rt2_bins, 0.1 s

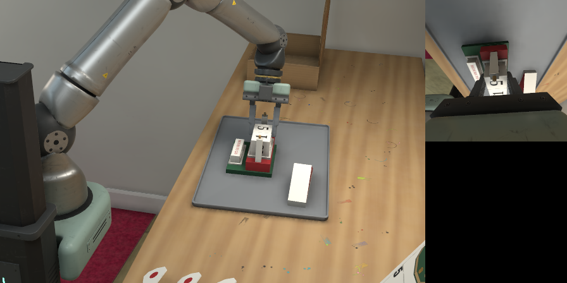R 410 -389 76, -37 -2 -93, 5 -100 0, 44. Base. Camera -1031 -564 805, 87 18 -47, 22 -98 2

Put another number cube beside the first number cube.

0 128 128 128 128 128 128 123 128 128 128
